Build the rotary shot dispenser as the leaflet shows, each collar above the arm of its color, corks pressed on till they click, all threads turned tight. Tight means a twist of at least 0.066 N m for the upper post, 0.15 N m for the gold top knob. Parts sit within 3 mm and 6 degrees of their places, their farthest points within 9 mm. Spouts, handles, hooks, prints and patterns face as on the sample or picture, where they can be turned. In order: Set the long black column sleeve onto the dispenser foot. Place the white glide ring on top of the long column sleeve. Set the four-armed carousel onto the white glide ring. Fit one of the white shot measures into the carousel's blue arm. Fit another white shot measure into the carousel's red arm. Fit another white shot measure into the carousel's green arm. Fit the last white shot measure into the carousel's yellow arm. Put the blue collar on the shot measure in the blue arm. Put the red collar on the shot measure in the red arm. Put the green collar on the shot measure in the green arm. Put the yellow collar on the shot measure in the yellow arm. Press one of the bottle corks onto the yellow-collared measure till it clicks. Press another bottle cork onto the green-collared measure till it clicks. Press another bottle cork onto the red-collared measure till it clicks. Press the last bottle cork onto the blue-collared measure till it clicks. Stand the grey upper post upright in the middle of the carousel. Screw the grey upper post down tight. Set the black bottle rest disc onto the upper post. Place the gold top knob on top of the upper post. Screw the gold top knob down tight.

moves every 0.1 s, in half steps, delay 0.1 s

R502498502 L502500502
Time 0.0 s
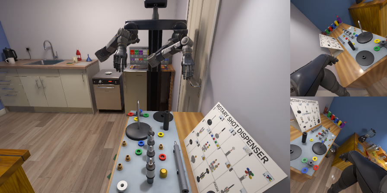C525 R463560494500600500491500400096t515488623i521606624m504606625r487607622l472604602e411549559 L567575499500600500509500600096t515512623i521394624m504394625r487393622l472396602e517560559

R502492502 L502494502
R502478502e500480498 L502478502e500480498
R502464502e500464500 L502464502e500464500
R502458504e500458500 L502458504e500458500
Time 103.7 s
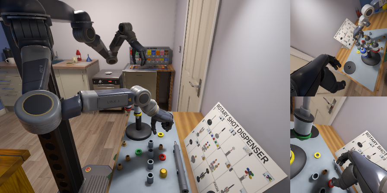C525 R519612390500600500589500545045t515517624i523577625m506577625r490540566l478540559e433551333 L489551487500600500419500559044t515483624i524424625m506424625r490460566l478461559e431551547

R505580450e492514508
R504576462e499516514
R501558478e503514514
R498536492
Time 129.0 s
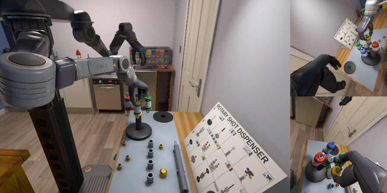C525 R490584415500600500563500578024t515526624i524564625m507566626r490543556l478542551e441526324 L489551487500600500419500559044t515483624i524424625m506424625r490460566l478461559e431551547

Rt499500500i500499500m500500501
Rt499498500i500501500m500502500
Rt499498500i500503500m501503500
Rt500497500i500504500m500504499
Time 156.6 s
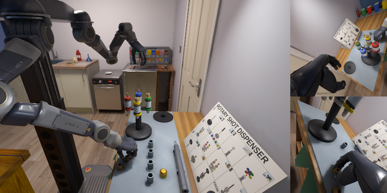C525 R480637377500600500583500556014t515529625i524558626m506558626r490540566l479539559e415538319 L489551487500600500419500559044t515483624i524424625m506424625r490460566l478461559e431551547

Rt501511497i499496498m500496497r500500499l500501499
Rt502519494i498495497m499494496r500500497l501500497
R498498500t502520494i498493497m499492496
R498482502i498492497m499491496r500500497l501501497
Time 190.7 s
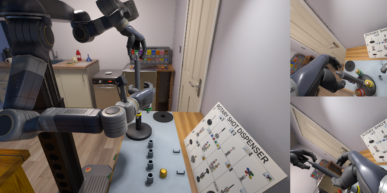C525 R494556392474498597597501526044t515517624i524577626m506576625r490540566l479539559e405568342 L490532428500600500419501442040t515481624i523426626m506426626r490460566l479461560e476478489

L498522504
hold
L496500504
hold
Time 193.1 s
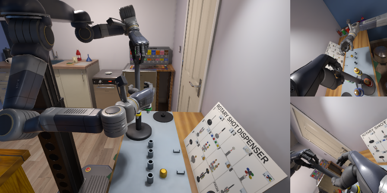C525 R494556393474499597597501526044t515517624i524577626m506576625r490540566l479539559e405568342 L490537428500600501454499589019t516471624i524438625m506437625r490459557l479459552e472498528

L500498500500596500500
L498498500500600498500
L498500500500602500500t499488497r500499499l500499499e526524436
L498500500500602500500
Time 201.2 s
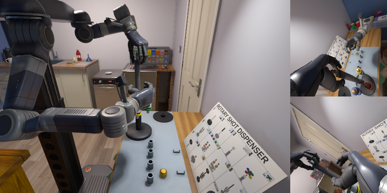C525 R494556393474499597597501526044t515517624i524577626m506576625r490540566l479539559e405568342 L490537428500600500423500564034t515478624i524429625m506429625r490460566l479461559e473494524

L498498500500394500500e518444395
L498498500500392500500e510448389
L498498502502390502500e508470389
L496500502502392502500e498472396
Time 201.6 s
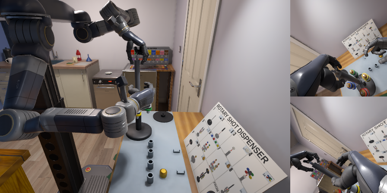C525 R494556393474498597597501526044t515517624i524577626m506576625r490540566l479539559e405568342 L491537428500600499400500491034t515478624i524429625m506429625r490460566l479461559e477485503

L496500502502416500500
L496498504500460500500e496492464
L496500504500490500500
hold
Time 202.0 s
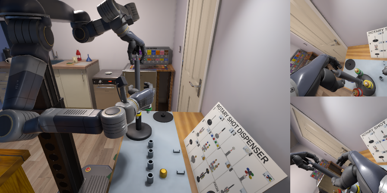C525 R494556392474498597597501526044t515517624i524577626m506576625r490540566l479539559e405568342 L490537428500600500422500437034t515478624i524429625m506429625r490460566l479461559e477481488

hold
L498498502t500492500i500509500m500508500
Lt500498500i500501500m500501500
Lt500494499i499503499m500502499r500500499l500499499
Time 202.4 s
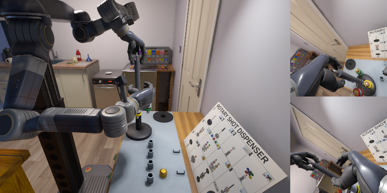C525 R494556393474499597597501526044t515517624i524577626m506576625r490540566l479539559e405568342 L490537428500600500422501437031t515476624i524430626m506430625r490460566l479461559e477481488

L498500502500502500500t500496500i500506500m500505500r500500501l500499500
L496500504500504500500t500497500i500505500m500504500
L496498504500508500500t500498501r500500501l500500501
L496498504498530500500t500498500m500500499
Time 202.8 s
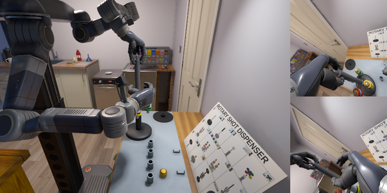C525 R494556392474498597597501526044t515517624i524577626m506576625r490540566l479539559e405568342 L490537428500600501421501438021t515472624i524437626m506435625r490460566l479460559e477481488

L496500502498556500500t500494498i499502499m500502499r500500498l500500499
L498500504500578500500t500489497i499504499m500504499r500500497l501500497e496498572
L498500504500594500500i499505499m500505499
L498498504500600500500t500489497i499506498r500500497e488518603
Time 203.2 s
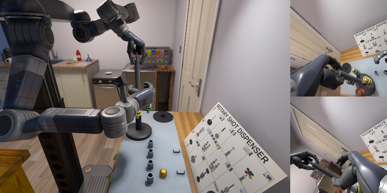C525 R494556392474498597597501526044t515517624i524577626m506576625r490540566l479539559e405568342 L490537428500600500404500472020t515471624i524437625m506435625r490460565l479461558e476480498

L498498504500600500500m500505498r500500497l501500498
L498498502498600500500l500500498e481548597
L498498502498598500500i499505499r500500497l500500498
L498498502498594500500r500500497l500500498
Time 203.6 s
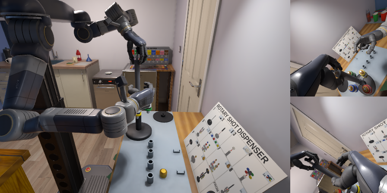C525 R494556392474498597597501526044t515517624i524577626m506576625r490540566l479539559e405568342 L490537428500600501411499546019t515470624i524438625m506436625r490460562l479460555e473487519

L500498502498590500500
L500498502498588500500r500499497l500499498e499568518
L500498502500590500500
L500498500500594502500
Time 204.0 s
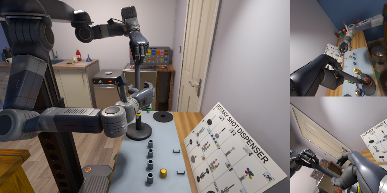C525 R494555393474499597597501526044t515517624i524577626m506576625r490540566l479539559e405568342 L490537428500600500461500592019t516470624i524437625m506436625r490460559l479460553e472501529

L500498500500598502500r500499499l500499499e523544453
L500500500500602502500
L498500500500602502500e530514420
L498498500500602502500r499499499l500499499
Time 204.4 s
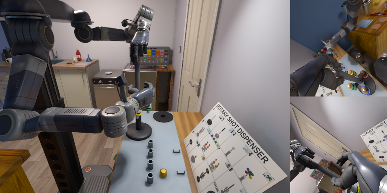C525 R494555393474499597597501526044t515517624i524577626m506576625r490540566l479539559e405568342 L490537429501600501533499594019t516470624i524437626m506436625r490459557l478459552e476511520

L498500498500602500500e525482404
L498498498500584502500
L496498498500544502500
hold
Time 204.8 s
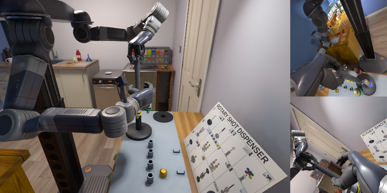C525 R494556393474499597597501526044t515517624i524577626m506576625r490540566l479539559e405568342 L491537429500600499587500550019t516470624i524437626m506436625r490458556l478458551e481509502

hold
L496498502500500500500
hold
hold
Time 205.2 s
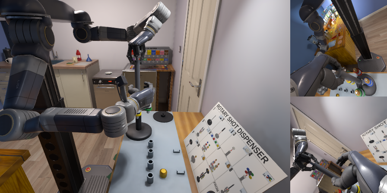C525 R494556393474499597597501526044t515517624i524577626m506576625r490540566l479539559e405568342 L490537429500600499589500545019t516470624i524437626m506436625r490458556l478458551e481509501

hold
L496498502t498489497r500499500
hold
hold
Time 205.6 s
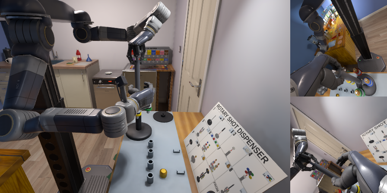C525 R494556392474499597597501526044t515517624i524577626m506576625r490540566l479539559e405568342 L490537429500600499589500545019t516470624i524437626m506436625r490458556l478458551e481509501

hold
hold
L498498498t500495498i500503499m500503499
L498498498502496500500t501500500i500499500m500501500
L498498498502486500500t500501500i500498500m500498500
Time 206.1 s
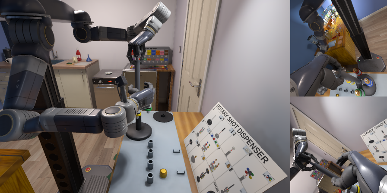C525 R494556393474499597597501526044t515517624i524577626m506576625r490540566l479539559e405568342 L490537429500600499589500545020t515471624i524437625m507436625r490457556l478458551e481509500

L498498500500472500500t499502500i500497500m500497500
L498500502500440500500t499503500i500496500m500495500e489508559
L498500502500410500500t499505500i500493500m500495500r500501502l500501501
L496498506500396500500t500505500r500502504l501502505
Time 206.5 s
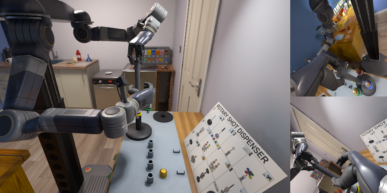C525 R494556392474498597597501526044t515517624i524577626m506576625r490540566l479539559e405568342 L491537428500600501569500573027t515474624i524433626m507432625r490457556l478458551e480510507

L494498506498394498500t500503500r500501503l500502503e469492588
L496498502498398500500i500499500r500501506l501502505
L496498500500402500500l501501504
L498498498500404500500r500501505l501501504e482442531
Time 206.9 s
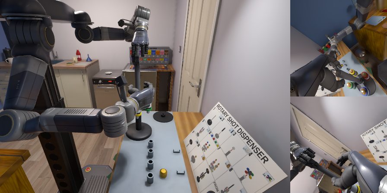C525 R494555393474499597597501526044t515517624i524577626m506576625r490540566l479539559e405569342 L490537429500600500498500600034t515478624i524428626m507429625r490459562l478461556e474509525

L498500500498408500500r500500502
L496500502498410500500r500500502l500500502
L496500502500410502500l500500501e514470465
L498498500500410502500e529496440
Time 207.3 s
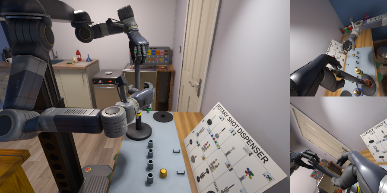C525 R494556393474499597597501526044t515517624i524577626m506576625r490540566l479539559e405568342 L490537429500600501434500575034t515478624i524428626m507429625r490460565l479461559e471495528

L498500498500402500500
L498500498500394500500e525454402
L498498500500392500500e516450395
L498498502502392500500e510462391
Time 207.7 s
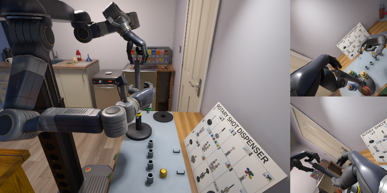C525 R494556393474499597597501526044t515517624i524577626m506576625r490540566l479539559e405568342 L491537428500600500401500511034t515478624i524428626m507429625r490459566l478461560e477490512

L496498502502392500500e500462394
L496498502502400500500e491464406
L496498502500436500500
Le497494482
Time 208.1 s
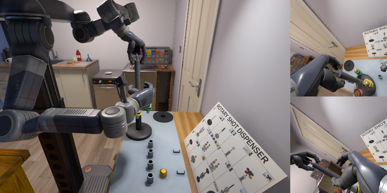C525 R494556392474498597597501526044t515517624i524577626m506576625r490540566l479539559e405568342 L491537428500600500420501440034t515478624i524428626m507429625r490459566l478461560e477481490

hold
hold
hold
hold
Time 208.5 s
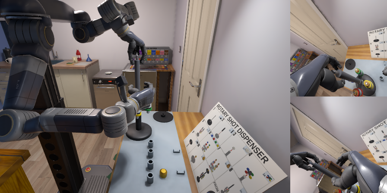C525 R494556393474499597597501526044t515517624i524577626m506576625r490540566l479539559e405568342 L490537428500600500422500437034t515478624i524428626m507429625r490459566l478461560e476480488

hold
L496500500
hold
hold
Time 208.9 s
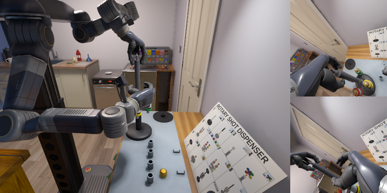C525 R494556392474498597597501526044t515517624i524577626m506576625r490540566l479539559e405568342 L490537428500600500422500437034t515478624i524428626m507429625r490459566l478461560e477480488

hold
L498498502t500492500i500509500m500508501
Lt500498500i500502500m499500500
Lt500493499i499504499m500502499r500500499l500500499
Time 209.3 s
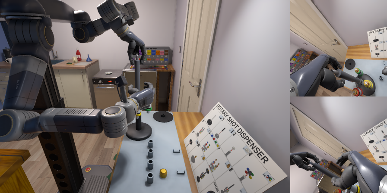C525 R494556392474499597597501526044t515517624i524577626m506576625r490540566l479539559e405568342 L490537428500600500422500437028t515475624i524432626m507432626r490459566l478461560e477480488

L496500502500502500500t500496500i500506500m500506500r500500501l501500500
Li500505500m500504500
L498498504500508500500i500504500m500501500r500500501
L496498502500530500500i500501499m500501499
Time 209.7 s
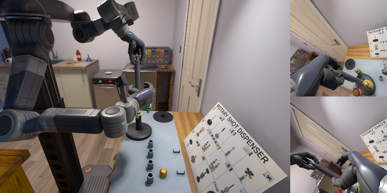C525 R494556392474498597597501526044t515517624i524577626m506576625r490540566l479539559e405568342 L490537428500600500421500438021t515471624i524436626m506435626r490460566l479461559e477480488

L496500502500556500500t500494498i499503499m500503499r500500498l500500499
L496500504500578500500t501493498m500505499r500500497l500500497e496496572
L496498504498594500500t501493498i499504499
L496498504498600500500r500500497e498546602
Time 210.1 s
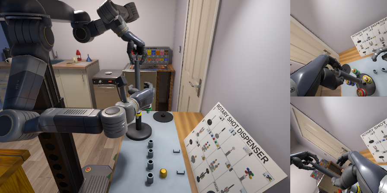C525 R494556392474498597597501526044t515517624i524577626m506576625r490540566l479539559e405568342 L490537428500600501402500481020t515470624i523436625m506435625r490460564l479461558e476480497

L498500502500600500500t500492498i500504499r500500497l501499497
L498500502500600500500t500491497i500505498m500505498
L498498502500598500500t500490497r500500497e483562583
L498498502498594500500i499504499r500500497l500500498
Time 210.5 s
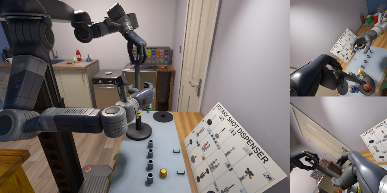C525 R494556393474499597597501526044t515517624i524577626m506576625r490540566l479539559e405568342 L490537428500600501416499554019t515470624i524437625m506435625r490460561l479460555e474491519

L498498502498592500500t501489497i499505499m500505498l500500498
Re502500498 L500498502500592500500r500499497l500500498e497562516
L500498500500594500500
L500498500500596500500
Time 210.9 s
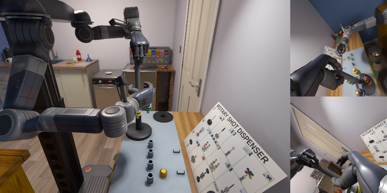C525 R494556393474499597597501526044t515517624i524577626m506576625r490540566l479539559e405568342 L490537428500600501470499595019t516470624i524438625m507436625r490459558l479460552e472504528

L500498500500598500500t499488497r500499499l500499499e521536453
L498500500500602500500
L498500498500604500500e528498424
L498500498500604500500t499489497r499499499l500499499
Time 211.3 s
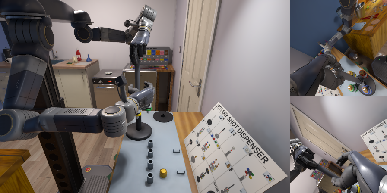C525 R494555393474499597597501526044t515517624i524577626m506576625r490540566l479539559e405568342 L490537429500600500543500590019t516470624i524438625m507436625r490458557l479459551e476513519

L498498498502602500500e525474402
L498498498502580500500
L496498498502540500500
L496498498
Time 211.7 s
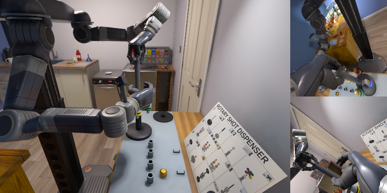C525 R494556393474498597597501526044t515517624i524577626m506576625r490540566l479539559e405568342 L491537428500600499588501547019t516470624i524437625m507436625r490458556l478458551e481509502

hold
hold
L498498500500500500500
hold
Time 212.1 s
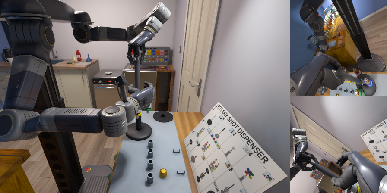C525 R494555393474499597597501526044t515517624i524577626m506576625r490540566l479539559e405568342 L490537429500600499589501545019t516470624i524437625m507436625r490458556l478458551e481509500

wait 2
L496498498t499493498i499503499m500503499
L496498496502496500500t500499500i500501500m500501500
L496498496504488500500t500501500i500499500m500499500
L496498498502472498500t500502500i500497500m500497500
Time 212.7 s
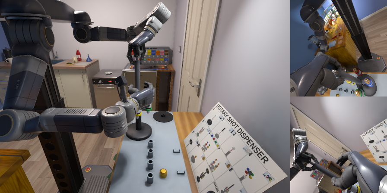C525 R494556393474499597597501526044t515517624i524577626m506576625r490540566l479539559e405568342 L490537428499600499589501546020t517471624i524437625m507435625r490458556l478458551e481509500

L496500500502440498500t499503500i500496500m500496500e489506559
L496500502502410500500t499505500i500493500m500494500r500501501l500501501
L496498504500396500500t499505500r501503503
L494498504498394500500t499504500r500502506l500501504e471488584
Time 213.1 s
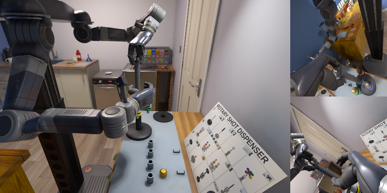C525 R494556392474498597597501526044t515517624i524577626m506576625r490540566l479539559e405568342 L491537428500600501561499579028t516475624i524432626m507431625r490458556l478459551e479511512

L494498504498396500500t499501500i499499500r500501505l501501504
L496498502500400500500l501501506
L498500500500406500500r500500502
L498500498498410500500r500500502l501501504e487432511
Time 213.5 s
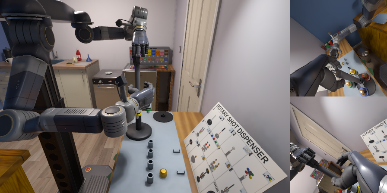C525 R494555393474499597597501526044t515517624i524577626m506576625r490540566l479539559e405568342 L490537428500600501488499599034t515478624i524429626m507429625r490460562l478460555e473505527

L498500498498410500500r500500502l500500502
L496498500500410502500r500500502e514468463
L496498500500410502500r500500502l500500501e529498440
L498500500500402500500r500500502
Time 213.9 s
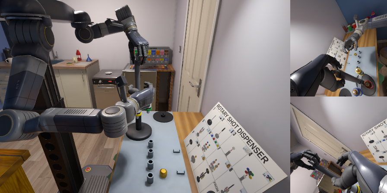C525 R494556393474499597597501526044t515517624i524577626m506576625r490540566l479539559e405568342 L490537428500600501428499570034t515478624i523429626m507429625r490460564l478461559e472493525

L500500500500394500500
L498498500500392500500e516452393
L496498500502392500500e510462389
L496498502502392500500e500466394
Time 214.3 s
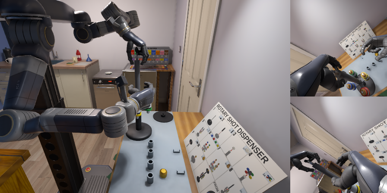C525 R494556393474498597597501526044t515517624i524577626m506576625r490540566l479539559e405568342 L491538428500600500400500501034t515478624i523429626m507429625r490460566l479461560e477487506

L496500502502400500500e493472408
L496498504500436500500
L496498504
hold
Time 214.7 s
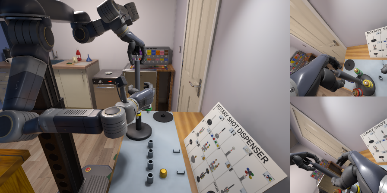C525 R494556392474498597597501526044t515517624i524577626m506576625r490540566l479539559e405568342 L490537428500600500421500438034t515478624i523429626m507429625r490460566l479461560e477481488

hold
hold
hold
Lt500491500i500509500m499508500
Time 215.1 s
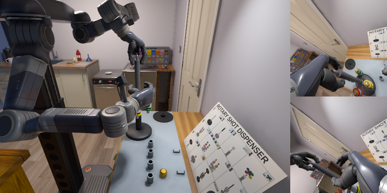C525 R494556393474499597597501526044t515517624i524577626m506576625r490540566l479539559e405568342 L490537428500600500422500437034t515478624i523429626m507429625r490460566l479461560e477481488

Lt500497500i500501500m499501500
Lt500493498i500504499m500503499r500500499l500500499
L498500504500502500500t500495500i500506500m501500500r500499500l501500500
Lt500496500i500505500m500499500r500499500
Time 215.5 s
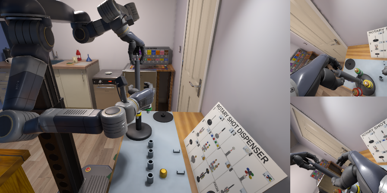C525 R494556392474498597597501526044t515517624i524577626m506576625r490540566l479539559e405568342 L490537428500600500422500437026t515473624i524432625m506432625r490460566l479461560e477481488

L496498502500508500500t500504501i500504500r500500501
L496498502500530500500t500499499i500501499m500501500
L498500504500554500500t500494498i499503499m500504499r500500498l500500498e499492546
L498500504500578500500t501489497i499504498m500506498r500500497l500500497
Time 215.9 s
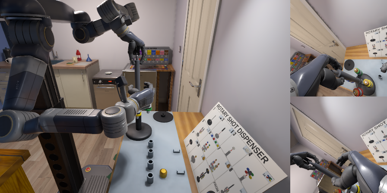C525 R494556392474498597597501526044t515517624i524577626m506576625r490540566l479539559e405568342 L490537428500600500416500446024t515472624i524436626m506431625r490460566l479461560e477481490

L496498504500594500500t500492498i499504499m500503499e493504593
L496498504498600500500t500492498m500503499r500500497l501500497
L498498504498602500500t500491498i500504499r500500497e484534607
L498498504498600500500l501499498
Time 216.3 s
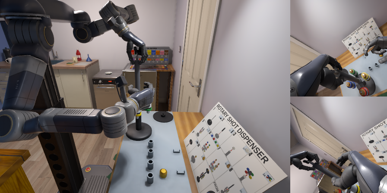C525 R494556392474498597597501526044t515517624i524577626m506576625r490540566l479539559e405568342 L490538428500600501400499509019t516470624i523437625m506434624r490460563l479461557e475482508

L500498504498598500500t500490498i499505499m500504499r500500497l500500498
L500498502498594500500i499505499l500500498e486564565
L500498502498590500500
L502498502498590500500r500499497l500499498
